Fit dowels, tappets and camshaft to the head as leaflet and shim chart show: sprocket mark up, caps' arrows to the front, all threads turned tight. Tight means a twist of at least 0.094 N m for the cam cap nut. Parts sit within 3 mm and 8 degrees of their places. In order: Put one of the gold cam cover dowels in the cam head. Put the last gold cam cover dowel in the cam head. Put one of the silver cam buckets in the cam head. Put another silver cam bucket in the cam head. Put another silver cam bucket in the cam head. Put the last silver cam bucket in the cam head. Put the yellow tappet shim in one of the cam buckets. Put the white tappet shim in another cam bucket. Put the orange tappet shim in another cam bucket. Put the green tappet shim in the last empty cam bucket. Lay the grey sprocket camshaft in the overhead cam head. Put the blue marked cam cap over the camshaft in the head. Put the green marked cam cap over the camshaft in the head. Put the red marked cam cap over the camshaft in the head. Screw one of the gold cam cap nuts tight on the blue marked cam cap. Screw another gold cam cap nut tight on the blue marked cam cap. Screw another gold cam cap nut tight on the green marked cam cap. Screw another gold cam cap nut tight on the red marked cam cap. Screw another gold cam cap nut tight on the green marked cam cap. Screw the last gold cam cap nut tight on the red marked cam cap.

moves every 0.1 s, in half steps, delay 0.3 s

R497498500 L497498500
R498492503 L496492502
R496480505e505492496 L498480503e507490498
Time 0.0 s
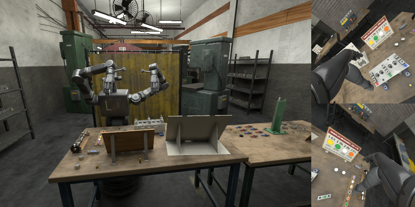C516 R421559523500600500502500400096t515488623i521606624m504606625r487607622l472604602e344531561 L497564559500600500498500600096t515512623i521394624m504394625r487393622l472396602e524560641

R498462506498500499500e505478496 L498464506498500499500e511474498
R498448506e506466499 L498450506e509458502
R498442503e509462504 L496442505e503448502
R497446500e511464506 L497444500e502448501
R497454498e508464506 L498452499e502452504
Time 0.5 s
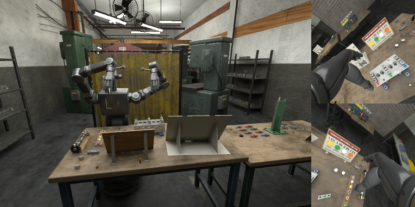C516 R421552524500600499502499400096t515488623i521606624m504606625r487607622l472604602e345527561 L497557560500600499498501600096t515512623i521394624m504394625r487393622l472396602e525554641

R497460498e506464505 L497458498e504456505
R498460499e506464505 L497460498e505458504
R498462499e505464504 L497460498e505458504
R497460498e505462504 L498458496e503456502
R498458496e506462505 L498456496e503454502
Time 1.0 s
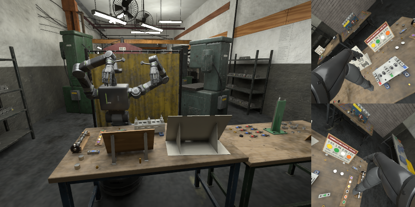C516 R421539524500600499502499400096t515488623i521606624m504606625r487607622l472604602e346518562 L497545560500600500498500600096t515512623i521394624m504394625r487393622l472396602e526541642

R498462496e506464502 L498460496e504458501
R498472496e504468498 L498470496e508466499
R498488496502500501500e502484494 L498486496502500501500e508482496
Le505496496
R497502498
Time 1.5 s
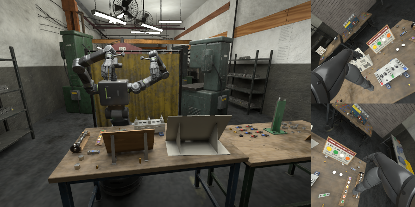C516 R421530524500600500502500400096t515488623i521606624m504606625r487607622l472604602e346509563 L497535560500600500498500600096t515512623i521394624m504394625r487393622l472396602e526530642

hold
hold
hold
B499499500
B496493501
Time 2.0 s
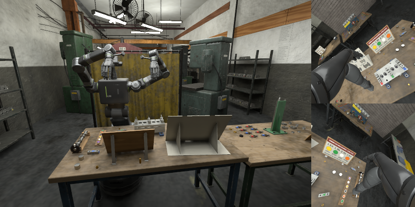C516 R421530523500600500502500400096t515488623i521606624m504606625r487607622l472604602e346508562 L497536559500600500498500600096t515512623i521394624m504394625r487393622l472396602e527529642

B490484504
B485474506
B480466507
L488492506 B475458508
B471452510
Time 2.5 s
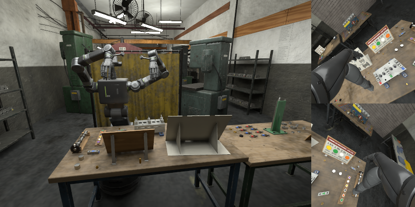C516 R416530526499600501503501400096t515488623i521606624m504606625r487607622l472604602e340508565 L492536563499600501497499600096t515512623i521394624m504394625r487393622l472396602e520528647

B468448511
B467445511
B466443512
B466443512
B468445511
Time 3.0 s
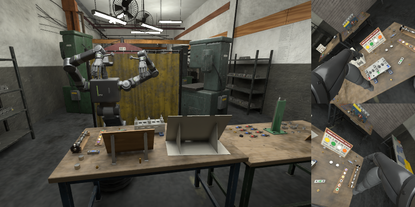C516 R392530543500600500507500400096t515488623i521606624m504606625r487607622l472604602e316508578 L467535583500600500494500600096t515512623i521394624m504394625r487393622l472396602e493528666

B470448511
B473454510
B476461508
B481469506
B486477505
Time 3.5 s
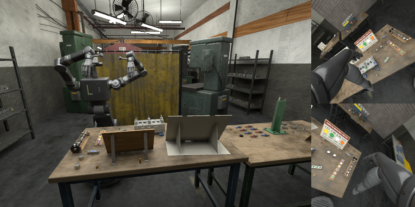C516 R366530560500600500511500401096t515488623i521606624m504606625r487607622l472604602e289508591 L439535602500600500489500599096t515512623i521394624m504394625r487393622l472396602e462529687

B492486503
hold
hold
hold
hold
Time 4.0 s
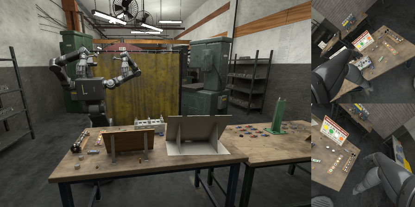C516 R356530565500600500512500401096t515488623i521606624m504606625r487607622l472604602e279508596 L428535609500600500488500599096t515512623i521394624m504394625r487393622l472396602e450529694

hold
hold
hold
hold
hold
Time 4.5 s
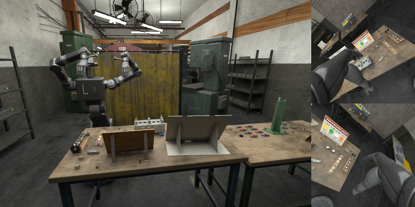C516 R357530565500600500512500401096t515488623i521606624m504606625r487607622l472604602e278508596 L429535609500600500488500599096t515512623i521394624m504394625r487393622l472396602e450528694

hold
R496498499 Li499500500m500510500r500504501
Li497500500m500534493r500524499l501512505
Li495500500m501554471r501557481l505543504
L496498499i495500500m502547457r502558455l507562480
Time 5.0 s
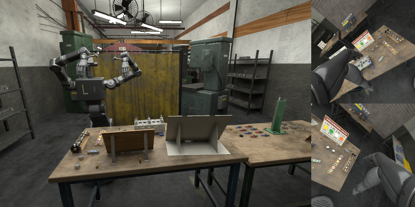C516 R357530565500600500512500401096t515488623i521606624m504606625r487607622l472604602e279508596 L429535609500600500488500599096t515512623i521394624m504396625r487394622l472396602e450529694

Lm502525463r503535451l505548456
Lm501507481r501510470l502519460
Lm500502493l500501477
Lm500500495r500500498l501500495
Lr500500498l501500498
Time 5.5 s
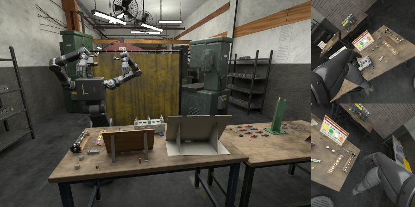C516 R357530565500600500512500401096t515488623i521606624m504606625r487607622l472604602e278508596 L429535609500600500488500599072t515512623i515395624m506456579r490460572l478462568e450529694

Ll501500498
L500500497t500497501i500508502r500499496l500499497
L506508495500498500500t500492502i500514502
L516520489500494497500t500489501i500516497
L530548480498488496500t500488500i500511493
L544578471499482494500t500491498i500510486
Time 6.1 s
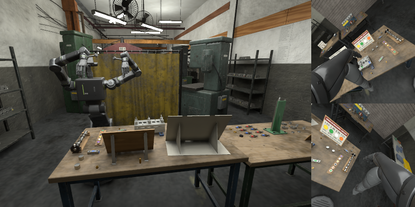C516 R356530565500600500512500401096t515488623i521606624m504606625r487607622l472604602e278508596 L429535609500600500488500599070t515512623i515397624m506456574r490460568l479461560e450529694

L555602467499480494500t500491493i501511486
L559612465499478494500t500489485i501510490e523572492
L556620462499478494500t500490484i501510496e507540510
L555620464500478493500t501489489i501506499
L554622468499478492500t501489496i501505500
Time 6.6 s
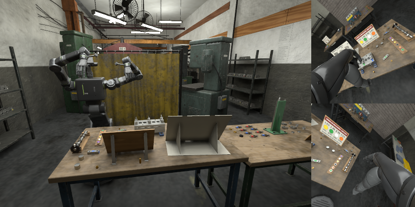C516 R357530565500600500512500401096t515488623i521606624m504606625r487607622l472604602e278508596 L440554602503600499475501597038t516492620i516423610m506456574r490460566l479461559e456544691

L554626468498478493500t501489499i500504500
L554628468499480494500t500500499i500502499
L556630469499480494500t500497498i501507497m500500497r500500497l500500498
L552630471499482494500t500501500i500501500m500501500r500501500l500500501
L548632473499482494500t501497500m500500501r500500501l500500501
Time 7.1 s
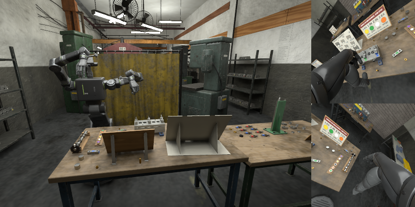C516 R356530565500600500512500401096t515488623i521606624m504606625r487607622l472604602e278508596 L454585593508600500457503590016t517475607i517432608m506456574r490460566l479461559e457546692

L544634475498484496500t500499500i500500501r500500501
L537634478498484496500t500493498i501507498m500500498r500499498l500500498
L529628484498488496500t500500501i500501500m500499500r500500499l501500500
L521614488500492497500t500500501i499498501m500500501r500500501
L512584494r500500501
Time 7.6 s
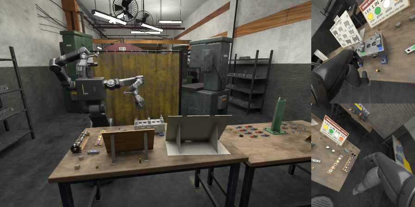C516 R357530565500600500512500401096t515488623i521606624m504606625r487607622l472604602e278508596 L467619586511599501444505583013t517474606i518435607m506457574r490460566l478461560e460556681

L503554500
L500524503i500499500
L499506502498498499500
hold
hold
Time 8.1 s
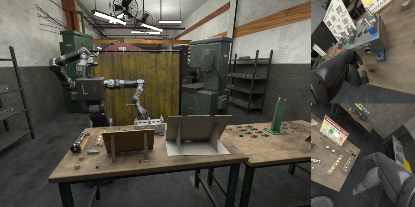C516 R357530564500600500512500401096t515488623i521606624m504606625r487607622l472604602e278508596 L471642584512599502441505580012t517472606i517434608m506457575r490460566l479461560e461564676

hold
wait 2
L499494502
hold
L497496500
hold
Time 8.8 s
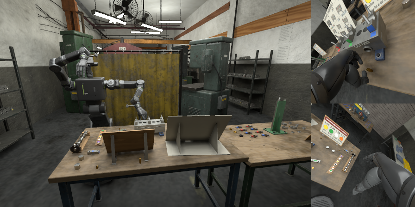C516 R357530565500600500512500401096t515488623i521606624m504606625r487607622l472604602e278508596 L471642584512599501440506580012t517472606i517434608m506457575r490460566l479461560e461565675

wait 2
L499508502
L500520500
L500532500
L498534499
L499528502501500498500
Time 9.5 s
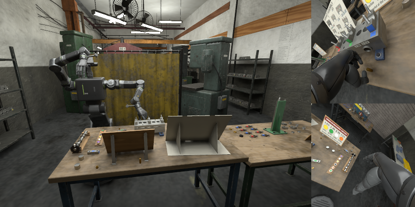C516 R356530565500600500512500401096t515488623i521606624m504606625r487607622l472604602e278508596 L471644584512599501440506580012t517472606i517434608m506457575r490460566l479461560e461565675

L499518502
L499508502
hold
hold
Lt500497500i500503500
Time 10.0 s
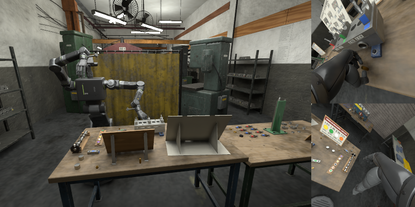C516 R357530565500600500512500401096t515488623i521606624m504606625r487607622l472604602e278508596 L471651584512599502440506580012t517472606i517434608m506457575r490460566l479461560e461569673

Lt501495500i501505500
hold
Li500505500
Lt500498500i500505500
Li501505500
Lt500498500i501505500
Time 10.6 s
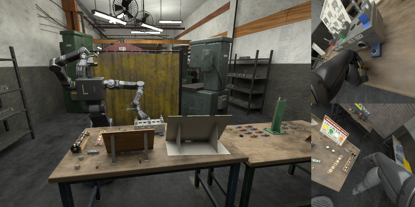C516 R357530565500600500512500401096t515488623i521606624m504606625r487607622l472604602e278508596 L471651584512599502440506580005t518468606i518439608m506457575r490460566l479461560e461569673

Lt500501499i500501499
Lt500498498i500502498m500500498r500500499l500500499
Lt501495497i501505497m500500497r500500497l500500497
Lt501494497i501505497m500500497
Lt501494498i501507497m500500497r500500497l501500497
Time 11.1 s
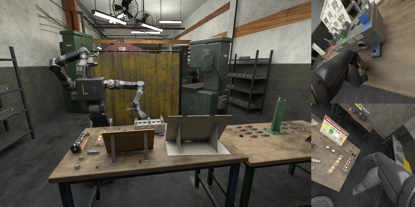C516 R357530565500600500512500401096t515488623i521606624m504606625r487607622l472604602e278508596 L471651584512599502440506580002t518467606i519443608m506457574r490460566l479461559e461569673

Lt500494498m500500497r500500497
Lm500500497l501499498
Lm500500497r500500497l500500498
hold
L497492500m500500497r500499497l500500498
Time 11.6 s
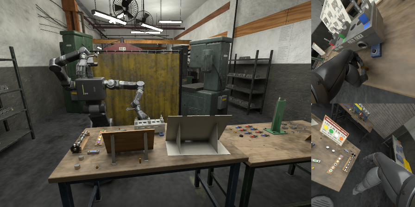C516 R357530565500600500512500401096t515488623i521606624m504606625r487607622l472604602e278508596 L471651584512599502440506580001t518466606i519444608m506456569r490460561l479460555e461569673

L497484500
L498468499m500500497r500499498l500499498
L501454498
L510434493500498500500
L525416484500496500500m500499499r499499499l500499499
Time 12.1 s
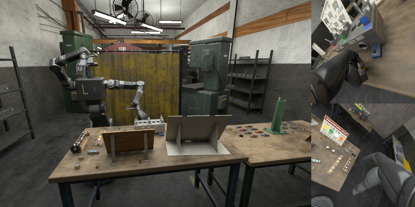C516 R357530565500600500512500401096t515488623i521606624m504606625r487607622l472604602e278508596 L471648584512599502440506580001t518466606i519444608m506456565r490459558l479460552e461568674

L546408472500492500500
L567412458500490500500
L583426447500488500500
L595440441500484500500
L591458443498484499500
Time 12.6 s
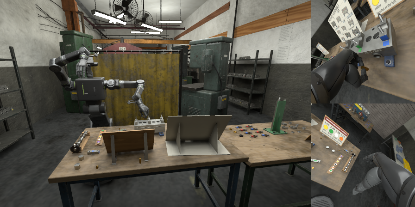C516 R356530565500600500512500401096t515488623i521606624m504606625r487607622l472604602e278508596 L480629579512599502436506577001t518466606i519444608m506455563r490458556l478459551e461565674

L576476452498488499500e491536433
L555494467498490499500
R496498502 L528510483
L509516494
L502508501
